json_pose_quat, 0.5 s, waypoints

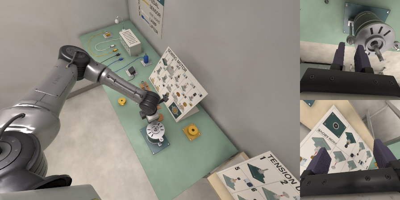R 326 -512 1108, 18 1 -98, -71 69 -13, 94. L 402 246 1033, 0 1 -100, -31 -95 -1, 24. Base. Head 45 61. Camera 206 46 1731, 34 34 -88, 71 -71 0
{"right": {"position": [0.326, -0.512, 1.108], "rotation": [0.085, -0.394, 0.915, -0.033], "gripper": 0.094}, "left": {"position": [0.402, 0.246, 1.033], "rotation": [0.003, -0.988, 0.156, 0.002], "gripper": 0.024}, "base": [0.000, 0.000, 0.000], "head": [0.787, 1.066]}

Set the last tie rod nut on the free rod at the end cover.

{"left": {"position": [0.431, 0.330, 0.983], "rotation": [0.000, -0.974, -0.227, 0.001], "gripper": 0.027}}
